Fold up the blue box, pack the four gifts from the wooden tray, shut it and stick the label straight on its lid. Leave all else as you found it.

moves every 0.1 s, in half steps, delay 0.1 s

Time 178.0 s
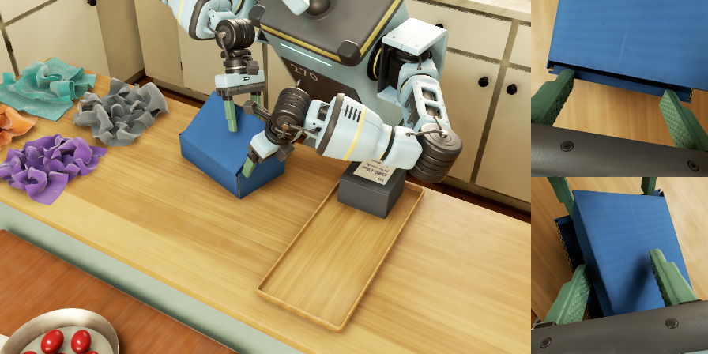C541 R485719542509587452421477443061e431661627 L493730525471590532574500567089e583702497

R511524493506496494500
R514518496514490485500
R516514505519488479500
R511510504515492483500
hold
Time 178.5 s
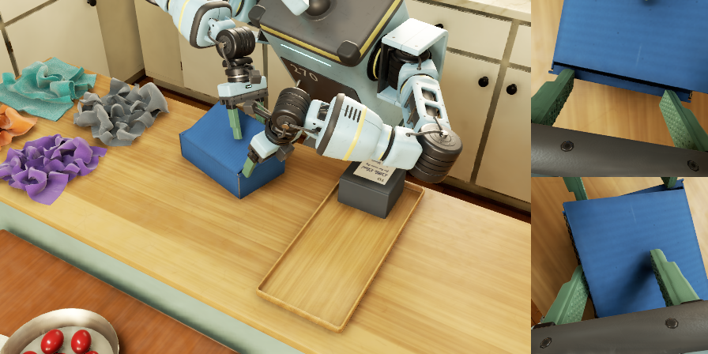C541 R488723543514589457422483439062e430665625 L493730525471590532574500567089e583703497

R505506499503498495507
hold
hold
R504506498
hold
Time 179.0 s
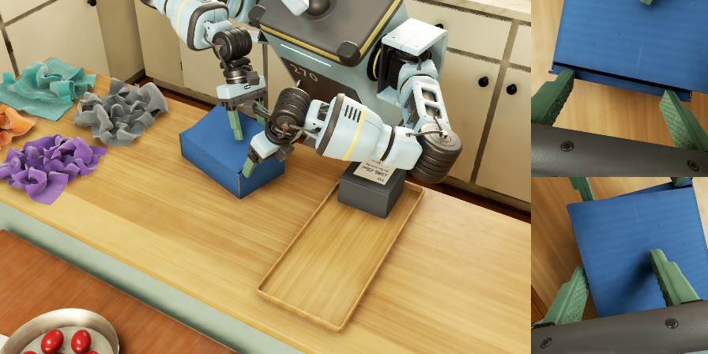C541 R488724544519590461423489437062e430667625 L493730525471590532574500567089e583702497

hold
R515514506509496489500
R524520514516492481500
R520528514e491524495
R508530507e498510496 L501516498
R502528501501500498500e498510496 L501492498
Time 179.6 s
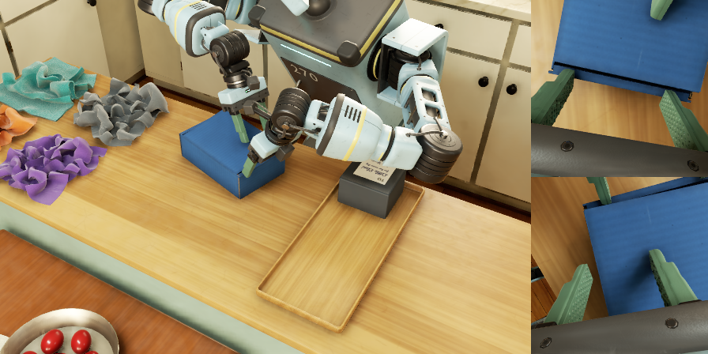C541 R492727546527591468425499434060e428671624 L493730525471590532574500567089e583703497

Re498510496 L505466499497502501500
R500488500 L524446498493510512500
R494464503 L546444497488518521500
R466462519502500501500e487484534 L558446497488520525500
R434478540502500504500 L558450500489522523500
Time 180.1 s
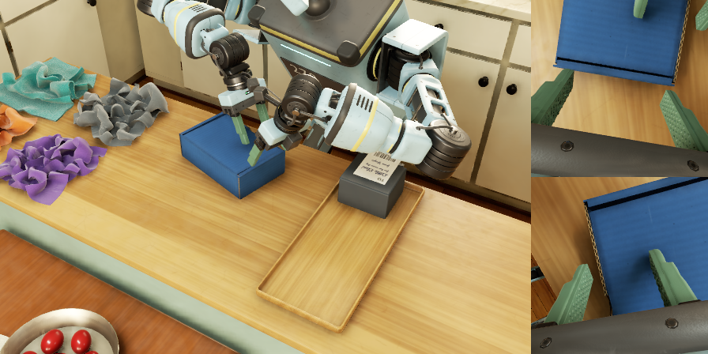C541 R492727547528591468425500434059e428671625 L497723525468590530577506563090e589699497

R417488551504500505500 L558456500489522523500
R416492552504500505500 L559462498489522523500e583494516
R418492549504502505500 L563470495488522525500
R418492549503502506500e476504572 L569476497488522525500
R419492550503500506500e482504570 L570486499489522523500
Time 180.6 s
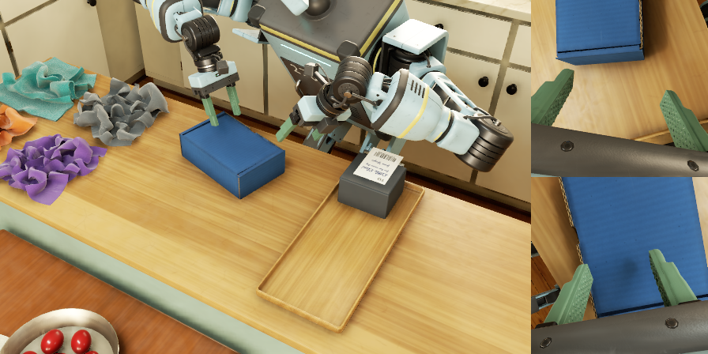C541 R470722559524592470424498435059e419671643 L515710524451583528584535542090e611698501

R423492548504500505500e485506565 L571492498489522523500
R453494528e492504537 L573498499489522523500
R483498509e497502512 L577500499488522525500
Re498504499 L578502497488522525500
L577500499489522526500
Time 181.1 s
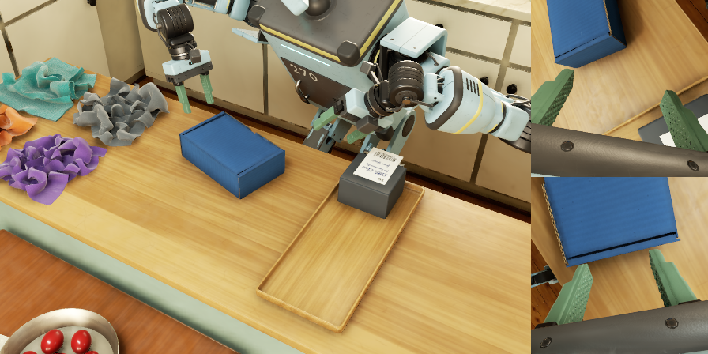C541 R455720569521594472424497435059e416673656 L535707524439573530579558520090e639698516

L576502501489522523500
L576504501489522523500
L576506501488524525500
L574508500488524525500
L574512500488522525500e530518567
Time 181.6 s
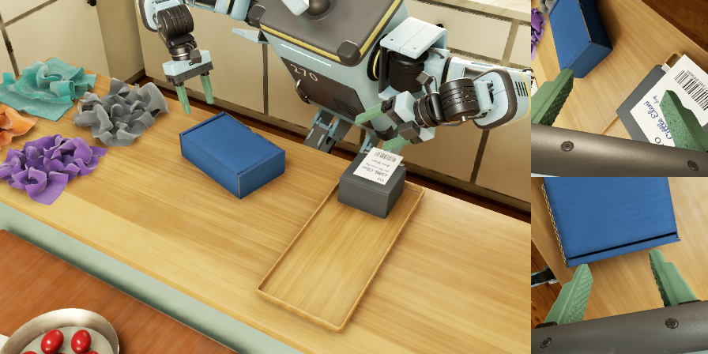C541 R455720568521594472424497435059e416673656 L554708523430562535566575501090e660695542

L574516500488522525500e523538555
L576518501488522525500e518554548
L572518500487522522500e510558534
L542512499493514512500e506538517
L512504500
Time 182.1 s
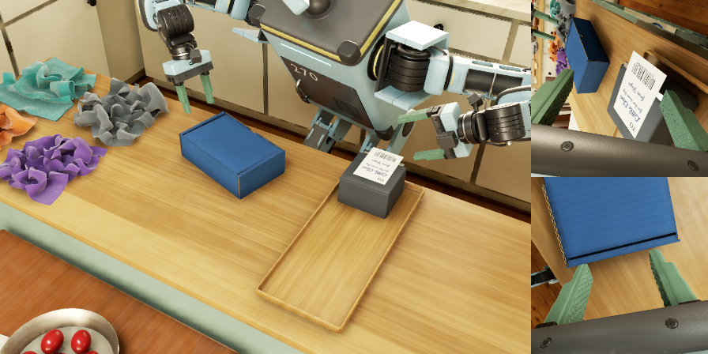C541 R455720568521594472424497435059e416673656 L576712523424548544542588477090e666706557

hold
hold
hold
hold
R502500501 L502500501
hold
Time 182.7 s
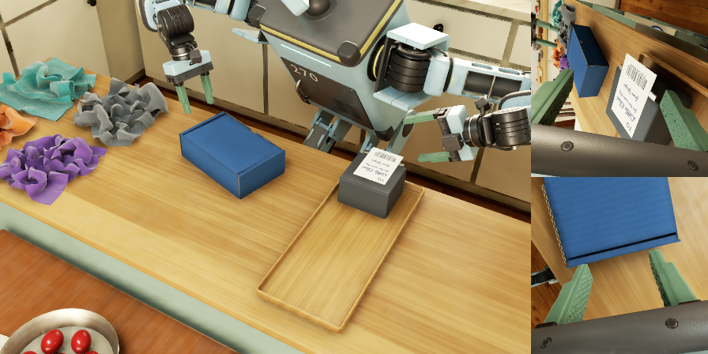C541 R455720568521594472424497435059e416673655 L578712523424547545540588476090e666707557

R502500501
hold
hold
Re500500500 L498520499500500500460e500514500
L494538499500500500460e497530501
